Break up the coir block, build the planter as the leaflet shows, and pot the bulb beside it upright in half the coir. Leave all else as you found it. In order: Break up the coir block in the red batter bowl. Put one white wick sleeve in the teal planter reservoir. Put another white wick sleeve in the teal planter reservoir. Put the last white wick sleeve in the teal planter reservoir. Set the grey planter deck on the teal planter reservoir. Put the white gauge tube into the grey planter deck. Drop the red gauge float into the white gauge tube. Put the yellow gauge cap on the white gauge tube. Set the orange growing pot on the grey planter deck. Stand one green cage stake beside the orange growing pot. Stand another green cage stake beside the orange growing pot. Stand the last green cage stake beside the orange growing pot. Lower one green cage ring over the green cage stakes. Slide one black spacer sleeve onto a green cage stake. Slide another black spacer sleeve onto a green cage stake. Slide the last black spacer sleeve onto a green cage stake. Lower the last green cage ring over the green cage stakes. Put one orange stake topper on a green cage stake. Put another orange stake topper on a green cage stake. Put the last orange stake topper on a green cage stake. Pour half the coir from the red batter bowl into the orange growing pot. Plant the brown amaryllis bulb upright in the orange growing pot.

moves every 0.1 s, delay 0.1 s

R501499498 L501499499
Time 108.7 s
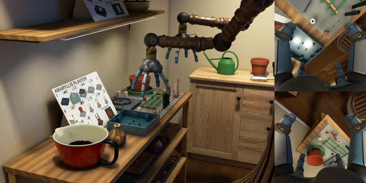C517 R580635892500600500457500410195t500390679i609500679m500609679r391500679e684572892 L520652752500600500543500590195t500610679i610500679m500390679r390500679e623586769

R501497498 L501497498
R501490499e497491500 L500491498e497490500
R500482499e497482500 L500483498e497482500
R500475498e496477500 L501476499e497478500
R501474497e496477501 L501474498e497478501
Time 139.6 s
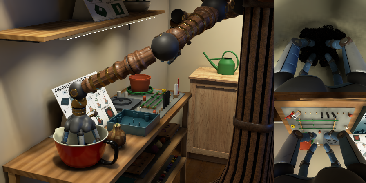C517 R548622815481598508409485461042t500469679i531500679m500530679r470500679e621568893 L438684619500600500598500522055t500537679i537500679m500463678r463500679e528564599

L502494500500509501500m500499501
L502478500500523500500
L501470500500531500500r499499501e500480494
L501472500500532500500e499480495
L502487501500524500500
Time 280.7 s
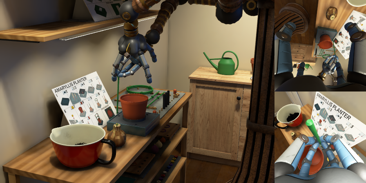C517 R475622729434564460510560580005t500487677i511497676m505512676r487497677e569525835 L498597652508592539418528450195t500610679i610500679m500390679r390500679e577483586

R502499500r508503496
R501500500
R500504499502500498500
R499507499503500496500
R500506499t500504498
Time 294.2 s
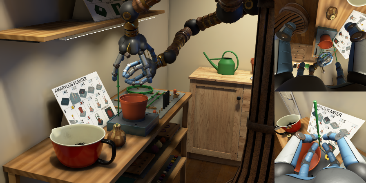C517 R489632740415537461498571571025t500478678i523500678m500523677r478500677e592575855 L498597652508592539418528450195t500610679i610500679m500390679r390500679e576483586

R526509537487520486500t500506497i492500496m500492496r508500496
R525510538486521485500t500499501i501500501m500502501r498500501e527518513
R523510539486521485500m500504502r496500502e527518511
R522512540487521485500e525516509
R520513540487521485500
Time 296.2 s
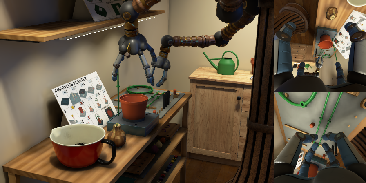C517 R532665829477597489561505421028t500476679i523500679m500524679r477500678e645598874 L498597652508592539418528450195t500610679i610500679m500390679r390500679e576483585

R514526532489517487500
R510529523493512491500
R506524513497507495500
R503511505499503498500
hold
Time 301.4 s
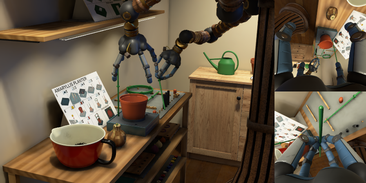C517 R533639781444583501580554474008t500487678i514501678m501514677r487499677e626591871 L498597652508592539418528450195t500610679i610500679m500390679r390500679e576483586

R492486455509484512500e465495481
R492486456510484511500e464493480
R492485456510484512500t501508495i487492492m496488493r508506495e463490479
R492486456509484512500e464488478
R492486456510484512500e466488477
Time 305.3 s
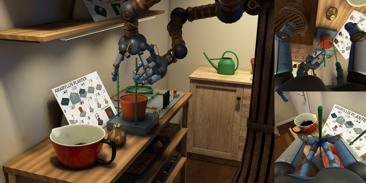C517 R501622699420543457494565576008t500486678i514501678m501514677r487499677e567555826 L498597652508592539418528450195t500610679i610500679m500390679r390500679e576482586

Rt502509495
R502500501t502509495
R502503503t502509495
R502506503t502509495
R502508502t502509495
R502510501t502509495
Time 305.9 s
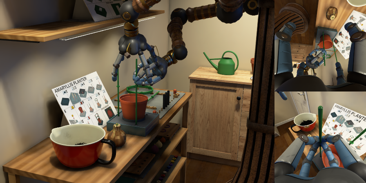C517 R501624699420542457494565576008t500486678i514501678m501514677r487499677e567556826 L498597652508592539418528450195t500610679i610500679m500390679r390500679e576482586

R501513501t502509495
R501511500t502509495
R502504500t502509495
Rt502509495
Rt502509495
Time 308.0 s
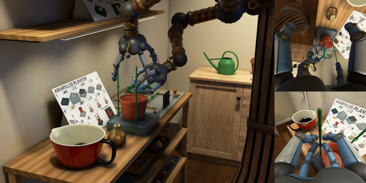C517 R501633699420542457494565576025t500478678i522500678m500523679r478500678e568563825 L498597652508592539418528450195t500610679i610500679m500390679r390500679e576482586

R500504499498500506500
R500502500498500505500
hold
hold
hold
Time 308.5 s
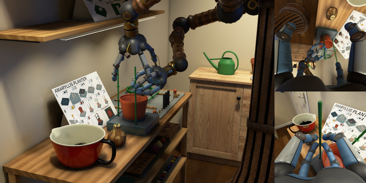C517 R500634699417534456488566574025t500478678i523500679m500523679r478500679e570570825 L498597652508592539418528450195t500610679i610500679m500390679r390500679e576482586

Rt500504501i495500500m500495500r505500500
hold
Rt500504501i494500500m500494500r506500500
Rt500506499i494500499m500494499r506501499
Rt500506499i494500499m500494499r506501499
Rt500501499i499500499m500494499r506500499
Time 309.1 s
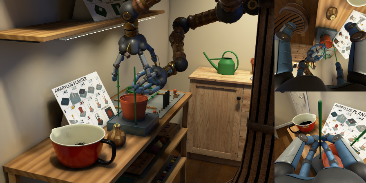C517 R500634699417534456488566574015t500482680i518500679m500517679r483500679e570570825 L498597652508592539418528450195t500610679i610500679m500390679r390500679e576482586

Rt500503499i496499498m500497499r503500499
Rt500507496i490499494m500492495r507500495
Rt500511494i485499492m499487492r512501492
Rt500511494i483499491m499486491r513501492
Rt500511494r510501494
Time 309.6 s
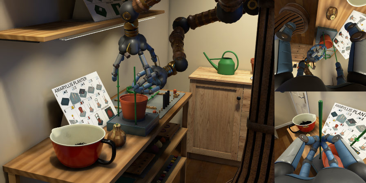C517 R500634699417534456488566574009t500485679i516501679m501513678r488499677e570570825 L498597652508592539418528450195t500610679i610500679m500390679r390500679e576482586

Ri485498492m499488493
Ri486497492
hold
hold
R502503500t500519488i473497482m499477484r522501486
R502508501t500531477i458497465m499461468r537501470
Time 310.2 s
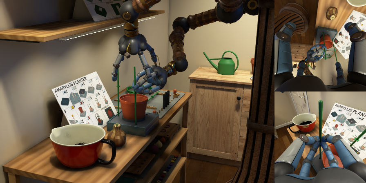C517 R500634699417534456488566574008t500485679i515502679m501512677r489499677e570569825 L498597652508592539418528450195t500610679i610500679m500390679r390500679e576482586

R502511501t500536471i452497455m498456459r543502461
R502513501i452497455m497458461r541504462
R501515500t500535472i452499456m497458459r541503460
R501517500
R501517500m496459461
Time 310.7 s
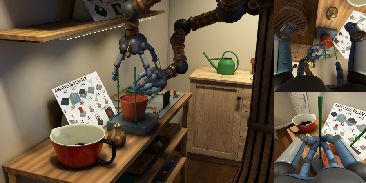C517 R500636699416532456487567573002t500486678i514500678m504507675r493495675e571572825 L499597652508592539418528450195t500610679i610500679m500390679r390500679e576483586

R501515500
R501509499
R501502499
R501496499
R501491499
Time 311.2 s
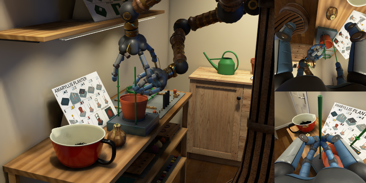C517 R500636699416533456488567573002t500485678i514500678m504507675r493496675e571572825 L498598652508592539418528450195t500610679i610500679m500390679r390500679e576483586

R501491500
hold
hold
R503493500
hold
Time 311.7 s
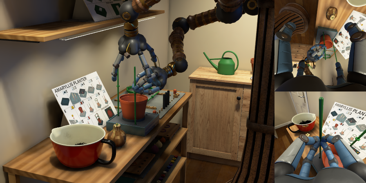C517 R500636699417535457489566574002t500487677i514502678m503509675r492497675e570570825 L498597652508592539418528450195t500610679i610500679m500390679r390500679e577482586

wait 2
Rt500518488i472498481m498475482r524501482
Rt500499500i499500500m500499500r501500500
Ri501500500m500501500r499500500
Rt500499499i501499499m501500499r499499499
Rt500499499i501499499m501499498r499499499
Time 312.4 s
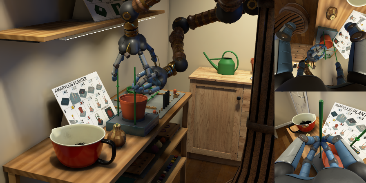C517 R500634699417534456488566574009t500485678i516503679m502513678r490498676e570570825 L498597652508592539418528450195t500610679i610500679m500390679r390500679e577482586

Rt500498499i501499499m501500498r498499499
Rt500493500i507498499m499509500r489501501
Rt500493501i508497500m498512502r488501503
Ri508497501m497512503r489502503
Ri503499501m498506502
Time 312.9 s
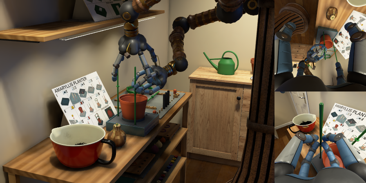C517 R500634699417534456488566574021t500478678i522501677m502519676r482498676e570569825 L498598652508592539418528450195t500610679i610500679m500390679r390500679e576482586

R509497504r497501501
R522493511r498501501
R528493520499502498500t500501500i499500500m500499500r501501500
R526496528496507496500t500505498i494500497m500494497r506500497
R521501537492512492500t500501500i499500500m500499500r501500500
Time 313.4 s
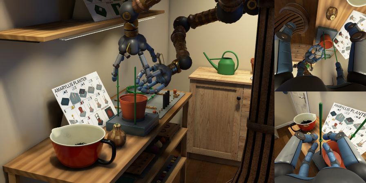C517 R507632703417535457490567574029t500476679i525500678m500525678r476500678e572569831 L498597652508592539418528450195t500610679i610500679m500390679r390500679e576482586

R517505544490516489500t500499501i500500501r498500501
R514507548489519487500t500497501m500502502e528523528
R512509549488520487500e530523527
R511510549487520487500e530519526
R509510549488520486500e530516525
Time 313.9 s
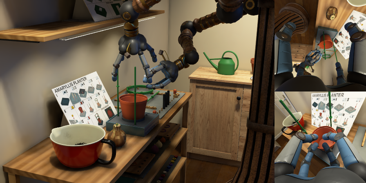C517 R516635728415546474525578557028t500476679i524500679m500524679r476500679e586578846 L498597652508592539418528450195t500610679i610500679m500390679r390500679e576483586

R507511550488520486500
R506512550488520486500
R506512550488520486500
R505511550488519487500
R505511550488519487500
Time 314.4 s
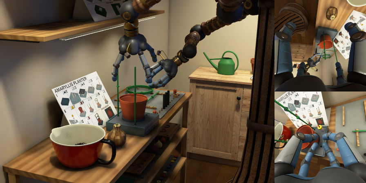C517 R519642753422562490558577526028t500476679i524500679m500524679r476500679e604586860 L498597652508592539418528450195t500610679i610500679m500390679r390500679e576483586

R505511550488520486500e530507517
R505511550488519486500e529506515
R505511550489519487500e527504514
R505511550489519487500e525503512
R505511550488519486500e524502510
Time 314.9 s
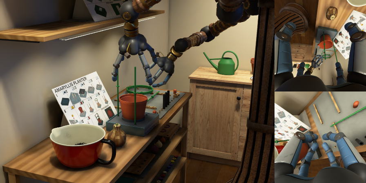C517 R522650784441580500579558479028t500476679i524500679m500524679r476500679e622589871 L498597652508592539418528450195t500610679i610500679m500390679r390500679e576483586

R505511550488519486500
R505512550488519486500
R504513550488519486500
R504515550488519487500
R504517549489519487500
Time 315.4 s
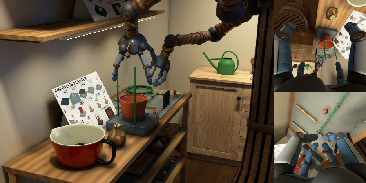C517 R525657811464593496575527440028t500476679i524500679m500524679r476500679e635590876 L498597652508592539418528450195t500610679i610500679m500390679r390500679e576483585

R504519549489519486500
R504521548488519486500
R504522548488519487500
R503524541490516489500
R503528528494511492500
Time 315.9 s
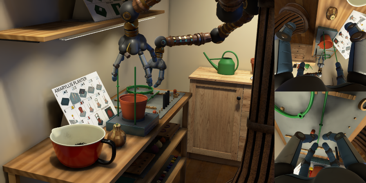C517 R527669838485597483551493414028t500476679i524500679m500524679r476500679e639592875 L498597652508592539418528450195t500610679i610500679m500390679r390500679e576483585

R503523515497506496500
R502510506500503499500
R501501501501501500500
hold
hold
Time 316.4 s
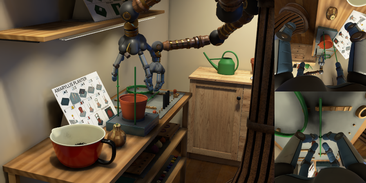C517 R528678846491597477539483410028t500476679i524500679m500524679r476500679e638595873 L498597652508592539418528450195t500610679i610500679m500390679r390500679e576483585

hold
hold
R500499501
hold
hold
R501500500
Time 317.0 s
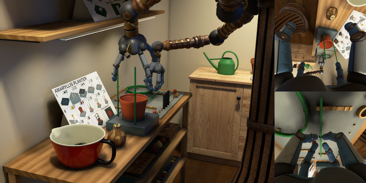C517 R528678846491597478539483410028t500476679i524500679m500524679r476500679e637595873 L498597652508592539418528450195t500610679i610500679m500390679r390500679e576483585

hold
R502501500
R502509501
R503518500
R503521500
R502519500
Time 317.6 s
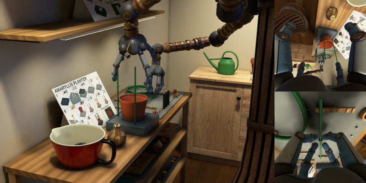C517 R528682846491597478539483410028t500476679i524500679m500524679r476500679e637597872 L498597652508592539418528450195t500610679i610500679m500390679r390500679e576483585

R502515500
R502510500t500503500i497500500m500497500r502500500
R502505501t500505500i495500500m500495500r505500500
Ri495500500m500495500
Rt500505500i494500500m500494500r505500500
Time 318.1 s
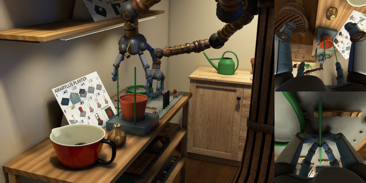C517 R528689846491597478539483410024t500478679i522500679m500522679r477500679e637600869 L498597652508592539418528450195t500610679i610500679m500390679r390500679e576483585

Rt500505500i494500500m500495500r505500500
Rt500505500i494500500m500494500r505500500
Rt500499500i498500499m500499499r503500500
Rt500503498i493500496m500493496r506500497
Rt500508495i488500493m499488493r511500493
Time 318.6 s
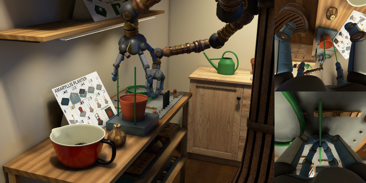C517 R528689846491597478539483410014t500483679i516500680m501517680r483500680e637600869 L498597652508592539418528450195t500610679i610500679m500390679r390500679e576483585

Rt500511494i485499491m499485491r515501490
R501499500r513502492
Rm498487493
R501496500e498496502
R501483501e499491507
